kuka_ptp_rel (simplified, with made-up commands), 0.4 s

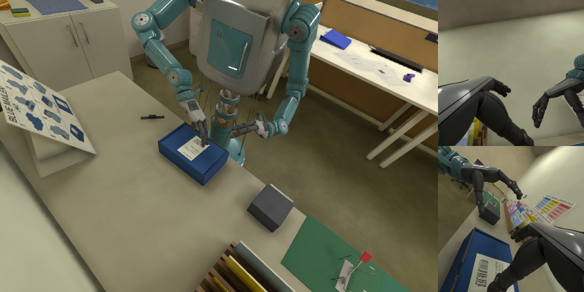R joints 68 13 -93 87 39 -28 30, 465 126 140, 15 27 -95, 43 85 31, 96, tips 16 -12 123, 21 104 125, 4 107 125. L joints -20 13 11 107 144 -36 -98, 412 244 196, 74 -60 -29, -49 -19 -85, 96, tips 15 12 123, 21 -106 124, 4 -106 126. Torso joints 370. Base. Camera 901 421 728, -58 -27 -77, -57 81 15

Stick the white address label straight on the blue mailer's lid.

R: PTP_REL {A1 4.49, A2 15.75, A3 -0.61, A4 14.92, A5 5.72, A6 0.24, A7 -2.81}
R: SET_thumb({thumb_x -1.0, thumb_y -0.3, thumb_z -0.4})
